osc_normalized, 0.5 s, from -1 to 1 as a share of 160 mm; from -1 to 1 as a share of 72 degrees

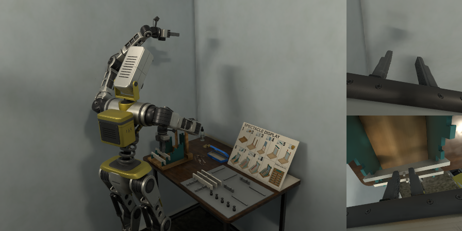R 366 32 95, -7 3 -100, -39 -92 0, 20. L 539 -8 848, 90 -39 -17, -39 -92 0, 48. Base. Camera -1162 -1115 1018, 78 53 -33, 55 -84 -6

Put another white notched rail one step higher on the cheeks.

[-0.089, -0.272, 0.187, -0.001, -0.012, 0.001, 0.64, 0.000, 0.000, 0.000, 0.000, 0.000, 0.000, 0.12, 0.000, 0.000, 0.000]
